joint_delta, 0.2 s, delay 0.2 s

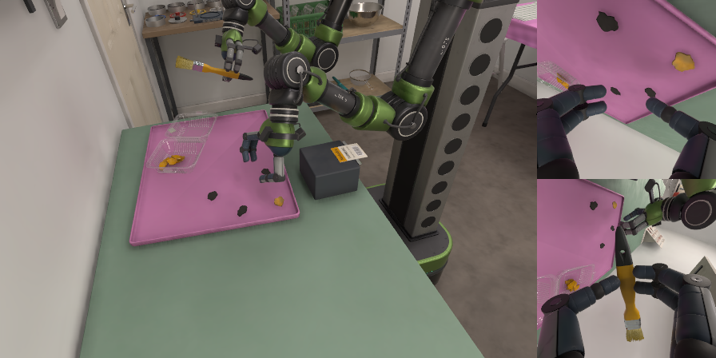R joints -11 20 116 20 -108 -67, 573 33 1049, 23 90 -38, -28 44 86, 15, tips 0 -16 129, 12 16 130, -12 16 130. L joints 4 10 117 -28 -107 -80, 576 277 914, 49 -17 -85, -22 92 -31, 48, tips 0 33 129, 12 -32 131, -12 -32 131. Torso joints 574. Base. Camera 663 900 1411, -14 -75 -64, -97 25 -7

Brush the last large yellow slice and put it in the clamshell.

R500500501500500500485t500512493i500488493m500491496 L495543421361504127501t500500500i500499500m500500499 B500500500
